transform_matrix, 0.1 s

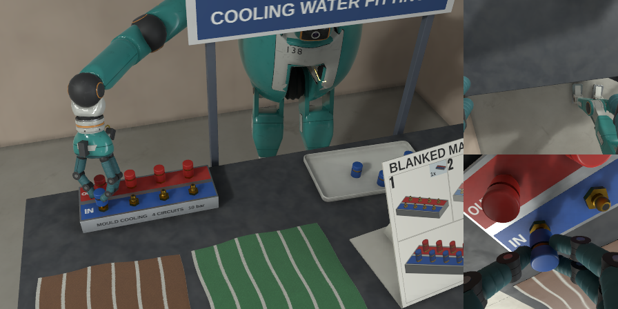R 630 -559 88, 34 0 -94, 31 95 11, 15, tips 0 -16 145, 12 16 146, -12 17 146. L 373 485 266, 13 0 -99, 0 -100 0, 126, tips 0 75 145, 12 -74 147, -12 -74 147. Base. Camera 1458 -307 877, -77 4 -64, 6 100 -1
right matrix: -0.888 0.306 0.343 0.630 0.325 0.946 -0.004 -0.559 -0.325 0.108 -0.939 0.088; gripper: 0.015; thumb: 0.000 -0.016 0.145; index: 0.012 0.016 0.146; middle: -0.012 0.017 0.146
left matrix: 0.992 0.005 0.126 0.373 0.005 -1.000 -0.002 0.485 0.126 0.002 -0.992 0.266; gripper: 0.126; thumb: 0.000 0.075 0.145; index: 0.012 -0.074 0.147; middle: -0.012 -0.074 0.147
base: 0.000 0.000 0.000

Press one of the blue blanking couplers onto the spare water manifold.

right matrix: -0.888 0.306 0.344 0.630 0.324 0.946 -0.004 -0.559 -0.326 0.108 -0.939 0.084; gripper: 0.000; thumb: 0.000 0.004 0.137; index: 0.012 0.001 0.140; middle: -0.012 0.000 0.139
left matrix: 0.992 0.005 0.126 0.373 0.005 -1.000 -0.002 0.485 0.126 0.003 -0.992 0.266
